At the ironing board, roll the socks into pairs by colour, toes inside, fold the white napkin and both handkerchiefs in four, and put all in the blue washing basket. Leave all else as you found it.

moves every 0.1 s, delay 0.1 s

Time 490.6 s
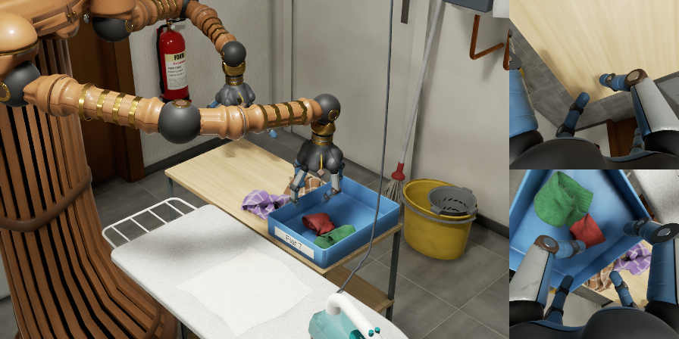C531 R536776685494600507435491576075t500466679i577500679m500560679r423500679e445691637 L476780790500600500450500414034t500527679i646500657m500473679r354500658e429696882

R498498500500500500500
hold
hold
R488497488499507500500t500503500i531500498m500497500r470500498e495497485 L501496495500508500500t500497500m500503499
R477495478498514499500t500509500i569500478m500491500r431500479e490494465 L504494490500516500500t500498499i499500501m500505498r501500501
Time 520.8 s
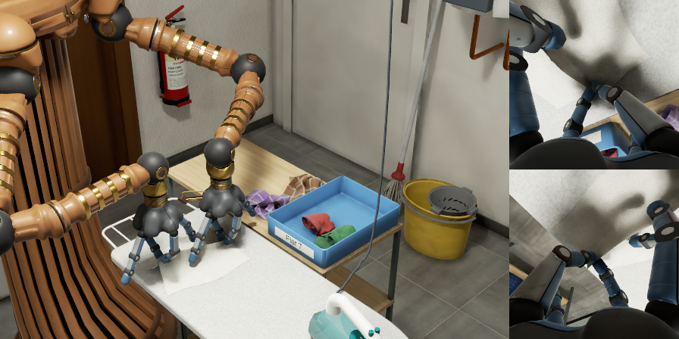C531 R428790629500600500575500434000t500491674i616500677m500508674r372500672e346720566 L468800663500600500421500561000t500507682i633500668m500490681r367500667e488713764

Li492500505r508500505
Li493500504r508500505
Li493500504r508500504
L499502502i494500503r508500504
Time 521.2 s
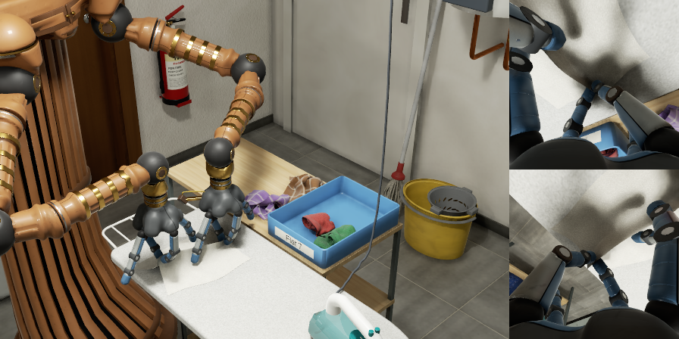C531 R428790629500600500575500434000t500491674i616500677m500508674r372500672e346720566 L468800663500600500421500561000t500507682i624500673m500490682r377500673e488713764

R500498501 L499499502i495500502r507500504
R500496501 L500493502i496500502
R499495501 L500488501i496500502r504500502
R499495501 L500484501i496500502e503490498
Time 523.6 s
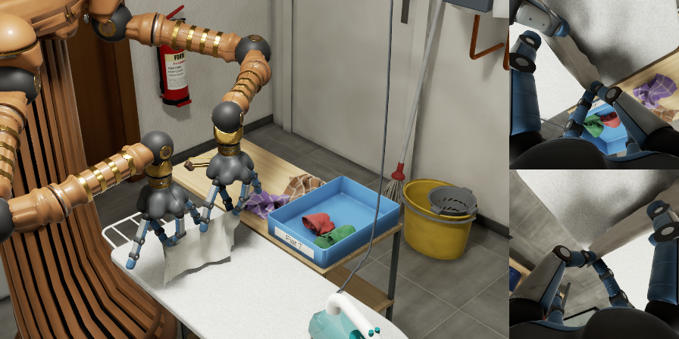C531 R434771622500600500577500436000t500491674i616500677m500508674r372500672e349709562 L475770657500600500423500563000t500505681i616500677m497489682r385500677e491697761

hold
hold
hold
hold
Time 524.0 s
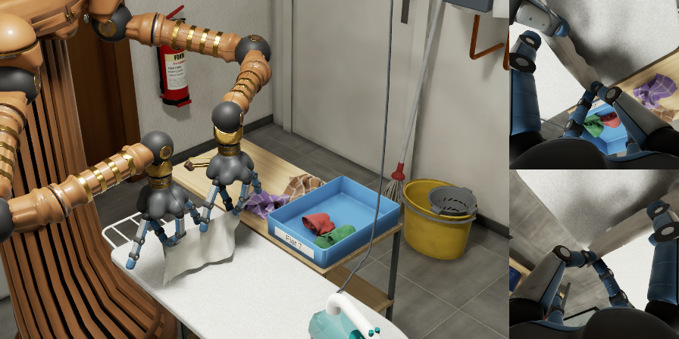C531 R434771622500600500577500436000t500491674i616500677m500508674r372500672e349709562 L475770657500600500423500563000t500505681i616500677m497489682r385500677e491697761

hold
hold
Lm503542469
hold
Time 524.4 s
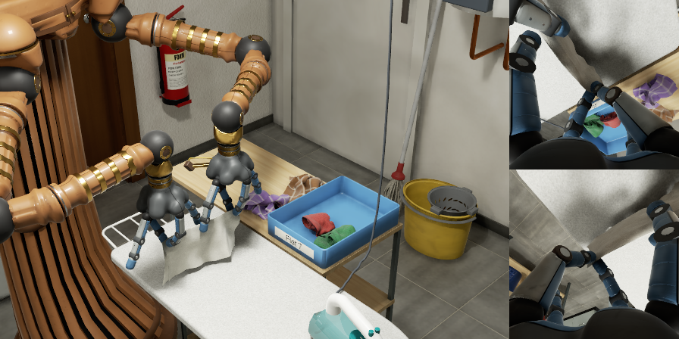C531 R434771622500600500577500436000t500491674i616500677m500508674r372500672e349709562 L475770657500600500423500563000t500505681i616500677m497489682r385500677e491697761

hold
hold
hold
hold
hold
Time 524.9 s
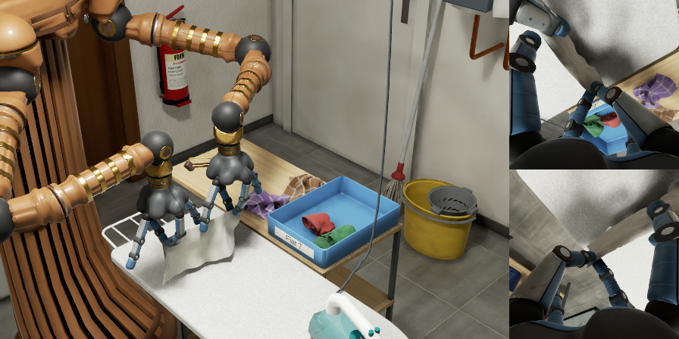C531 R434771622500600500577500436000t500491674i616500677m500508674r372500672e349709562 L475770657500600500423500563000t500505681i616500677m497489682r385500677e491697761

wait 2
R498500503499500500500 L498500503
R497502504498500499500 L497502505499500499500
R494504507498500498500 L494504507498500497500
R491506509498500497500 L492506510497500496500
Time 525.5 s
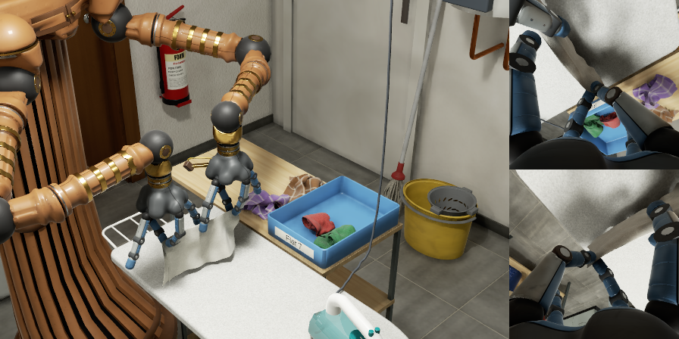C531 R433772623501600499577498436000t500491674i616500677m500508674r372500672e349710562 L475771658501600499423502563000t500505681i616500677m497489682r385500677e491698763

R489508511497500496500 L490508512497500496500
R488509512496500495500 L490510513496500496500e501505514
R488510513496500495500 L490511514496500496500
R489511513496500495500 L490511514496500496500
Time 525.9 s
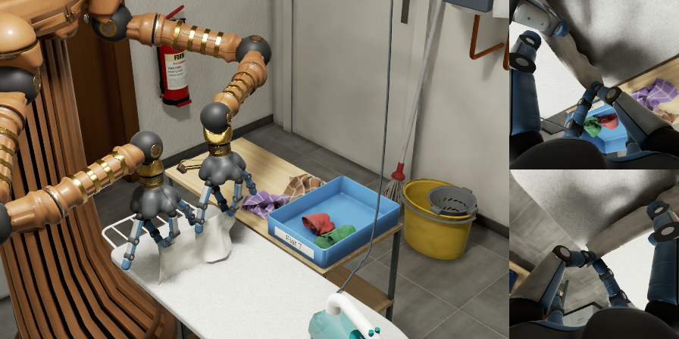C531 R429776627508600494577490437000t500491674i616500677m501508674r372500672e346714563 L471775663508599494423510563000t500505681i616500677m497489682r385500677e492700769

R489511512496500496500e498505502 L490511513496500495500
R488511512496500496500 L491511513497500495500
R489511512496500496500 L490512513497500496500
R489512512497500496500 L490512513496500496500
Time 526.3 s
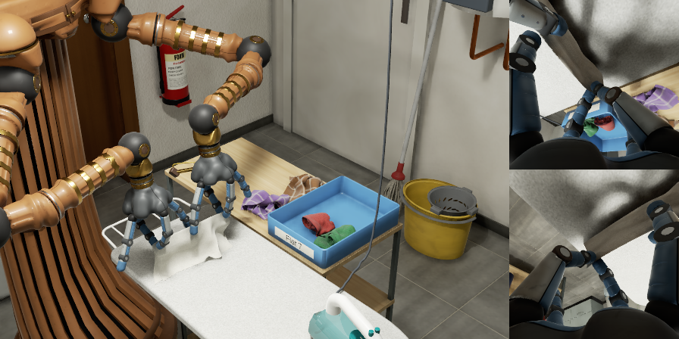C531 R425781632514598488576481437000t500491674i616500677m501508674r372500672e344717564 L467780668514598488424519562000t500505681i616500677m497489682r385500677e491704775

R489512512497500496500 L490512514496500495500
R490512511496500496500 L490512513497500495500
R494507507 L490512513497500496500
L491511512497500497500e498506509
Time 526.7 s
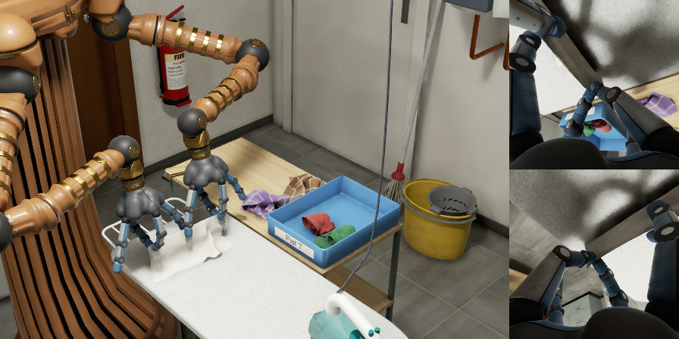C531 R421787637520596483574474439000t500491674i616500677m501508674r372500672e344721566 L462786673521596483426527561000t500505681i616500677m497489682r385500677e490708780

R499500501 L495506508
hold
L499500502500500499500
hold
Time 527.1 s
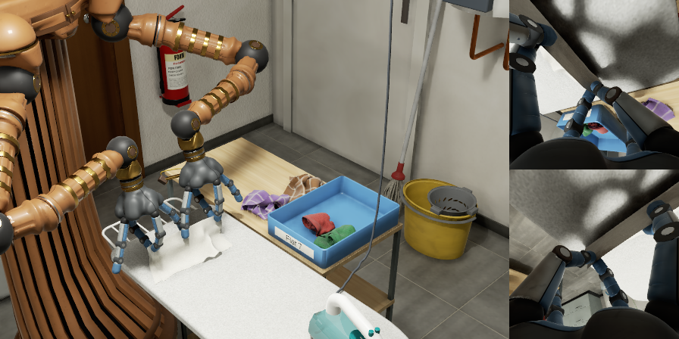C531 R421787637520596483574474439000t500491674i616500677m501508674r372500672e344721566 L461788675523595480426530561000t500505681i616500677m497489682r385500677e490709781

hold
hold
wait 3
L500500502
R499500500e499493500 Le499497500
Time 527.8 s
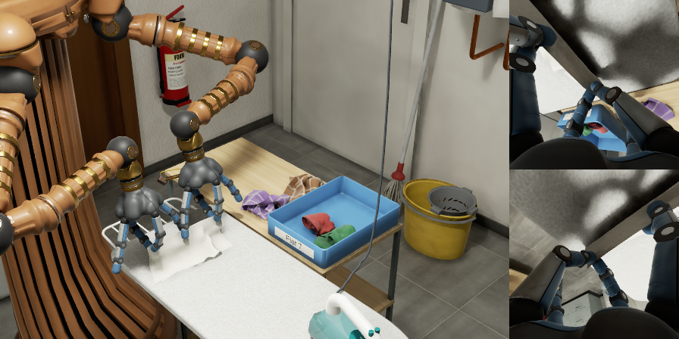C531 R421787637520596483574474439000t500491674i616500677m501508674r372500672e344721566 L460788675524595480427531561000t500505681i616500677m497489682r385500677e490709781

Re498489501 Le498494500
Re497488502 L501500501e497492500
Re496489503 Le497492500
R499500501e496488503 Le497492501
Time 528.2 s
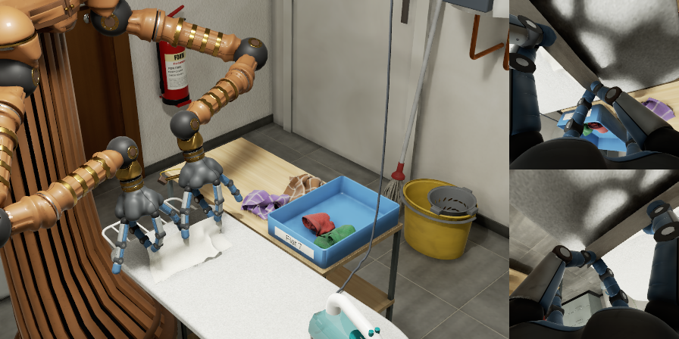C531 R421787637520596483574474439000t500491674i616500677m501508674r372500672e343716567 L461788675524595481427531561000t500505681i616500677m497489682r385500677e489706781

R499500501e497487503 L500500502e497492501
Re497488502 Le497491500
Re497489502 Le497492500
R499499501e498491502 Le497494500
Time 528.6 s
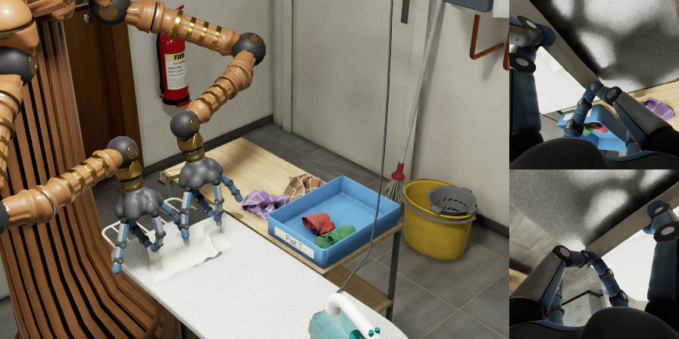C531 R421787637520596483574474439000t500491674i616500677m501508674r372500672e342711568 L460788675524595480427531561000t500505681i616500677m497489682r385500677e488702781

Re499493501 L500499502
hold
hold
hold
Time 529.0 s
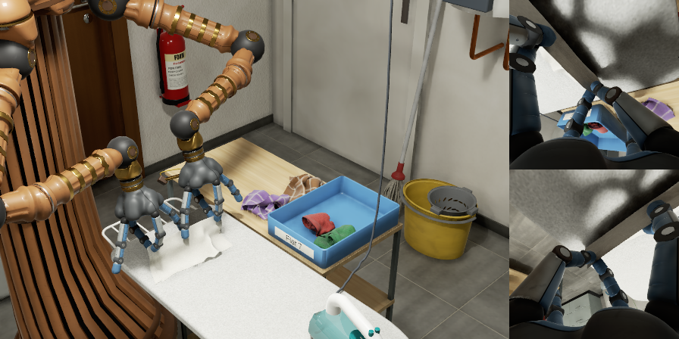C531 R421787637520596483574474439000t500491674i616500677m501508674r372500672e342710568 L460788675524595480427531561000t500505681i616500677m497489682r385500677e487701781

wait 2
R498500502
R496502504499500499500 L500500502
R494506507499500498500 L500502502501499501500
R491509509499500498500 L499504503
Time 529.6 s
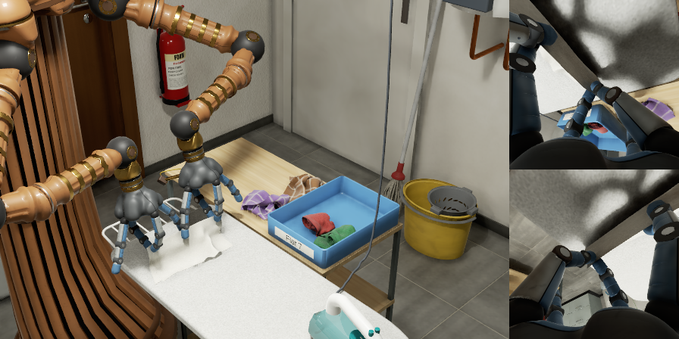C531 R420788638521596482574472439000t500491674i616500677m501508674r372500672e341711569 L460789675523595481427530561000t500505681i616500677m497489682r385500677e487701781

R489511511498500498500 L497506506499500500500
R487512513497500497500 L494509510498500498500
R487513514497500496500 L491511514498499497500
R486513514497500497500 L489512517498500496500e496508511
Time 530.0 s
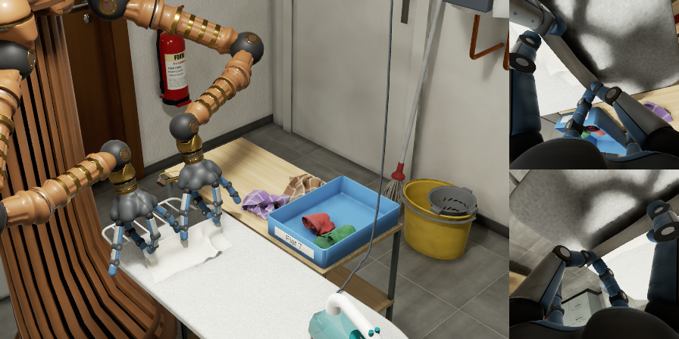C531 R416793642525595480573468440000t500491674i616500677m501508674r372500672e340716572 L458792678524595480427532560000t500505681i616500677m497489682r385500677e486704784

R486512514498500498500 L488512517498500497500e496507512
R486511514498500498500 L489512516498500498500e495508512
R487509513 L490509515499499498500e497507511
R489506512499500499500 L492506514
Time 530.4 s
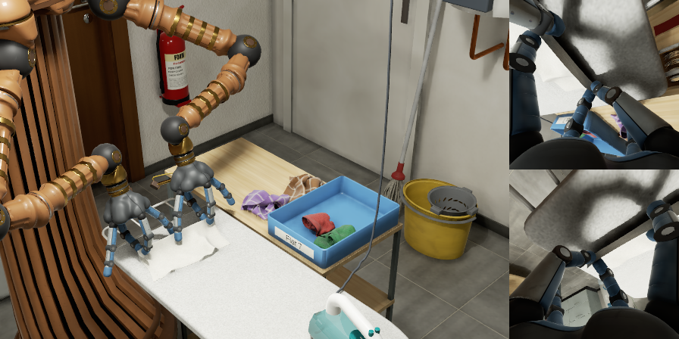C531 R411798648529593477572463441000t500491674i616500677m501508674r372500672e341721575 L453797684528593477428536559000t500505681i616500677m497489682r385500677e484708789

R491503509 L494504511500500499500
R493501505 L497502507
R496500502
hold
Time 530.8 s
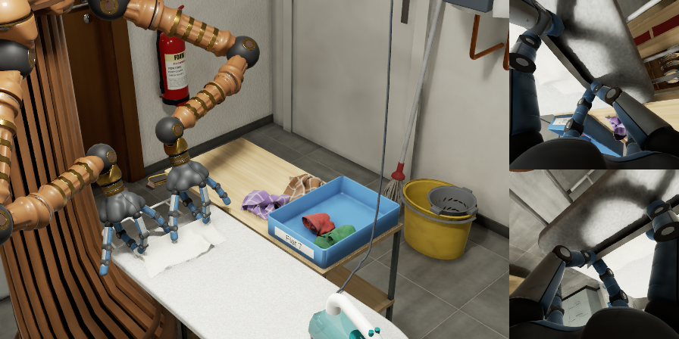C531 R408800651530592476571462441000t500491674i616500677m501508674r372500672e341723576 L451799687529593476429537559000t500505681i616500677m497489682r385500677e483709790

R498500500
L501499502
Rt500514491 Lt500472482m503541470r499500500
Rt500506495i508500496m499487490r495500496 Lt500484488i507500496m503528479r491500496
R498498500t500491501i520500489m499506500r490500493 L501499502t500505497i517500491m503498496r483500491
R498497500t500481504i522500487m499520505r482500486 L501498502t500520498i528500482m503480499r478500487
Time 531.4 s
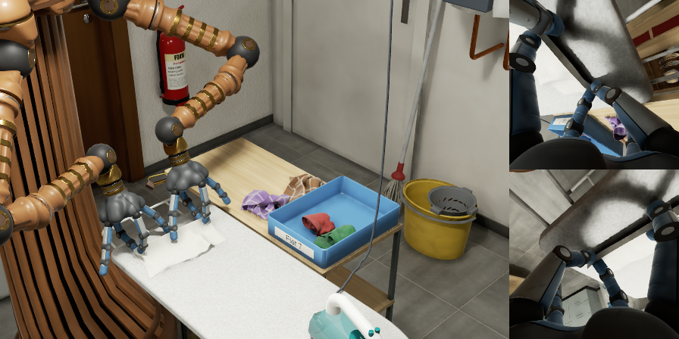C531 R408800651530593476571462441000t500491674i619500675m501508674r372500672e341723576 L451799688529593476428537559000t500506681i619500676m497489682r380500675e483709790

R498497500t500479505i520500486m498523506 L501497502t500524499i523500484m503476500r481500487
R499496501t500486504i514500489r490500492 L499497501t500521500i512500491m501481499r485500488
R499495501t500491503m500507502r496500496 L499497501t500509500i505500495m500493499r491500492
R498496503501500502500t500494502 L498497503501500502500t500502500m500500499
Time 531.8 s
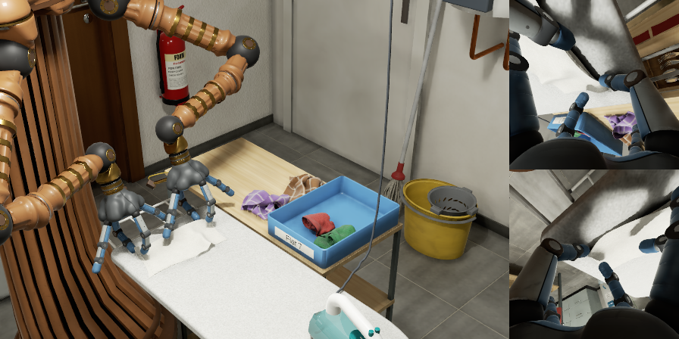C531 R408798651529593476571462441038t500473678i643500660m500530679r355500659e340723576 L451798688529593477428537559041t500530679i643500660m500469679r358500661e483708791

R497496504502500503500t500496501 L497497504502500503500t500499500
R496494505504500505500 L496495505504500505500
R495491505505500507500t500501500 L496492505505500506500
R496486503506500508500t500502500 L498488504506500508500e506487495
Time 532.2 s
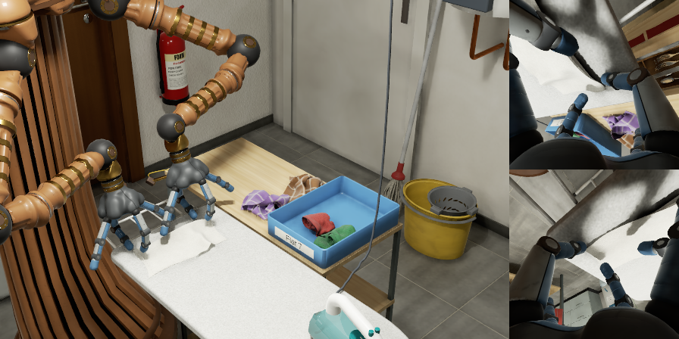C531 R406796653523595481573470439043t500468679i646500658m500530679r354500658e340722576 L450796689523595481426530560041t500530679i646500657m500470679r355500657e484706791

R497484500507500508500e499490493 L499486502507500508500e507485493
R498490500t500502500e500492495 L499489501504500505500
R499496501
hold
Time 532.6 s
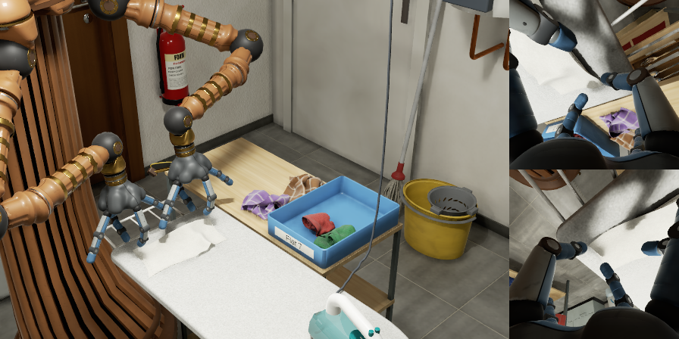C531 R405791653515598488576481438040t500470679i646500658m500530679r354500657e339719574 L449792690515598488424519562040t500530679i646500657m500470679r355500657e486702789

hold
hold
hold
R500500501 L500500500
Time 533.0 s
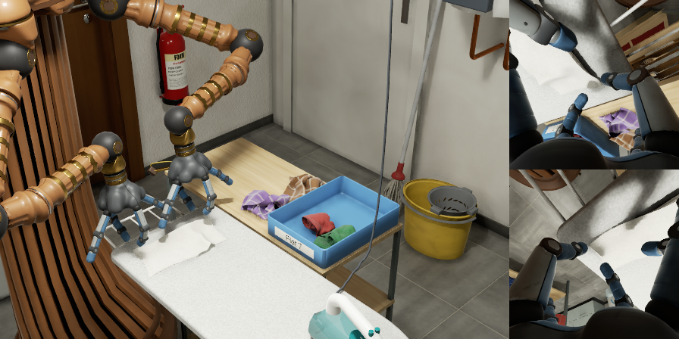C531 R405791653515598488576480438040t500471679i646500658m500530679r354500657e339719574 L449792690515598488424519562040t500530679i646500657m500470679r355500657e486702789

hold
R499500501 L499500501
hold
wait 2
R497497496501500501500 L501497499501501501500t500506500m500494500
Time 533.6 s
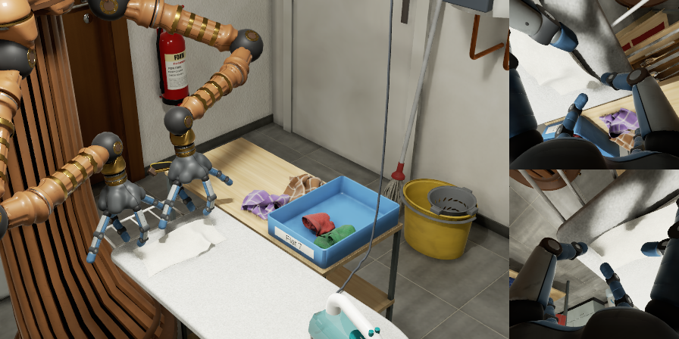C531 R405791653515598488576480438040t500471679i646500658m500530679r354500657e339719574 L449792690515598488424519562040t500530679i646500657m500470679r355500657e486702789

R494493491502500503500 L502493497502502502500t500508500m500492500
R488488482504500505500 L504488495504503504500
R485485474505500506500 L505485493505505506500
R484485468505500507500 L505486491505509506500
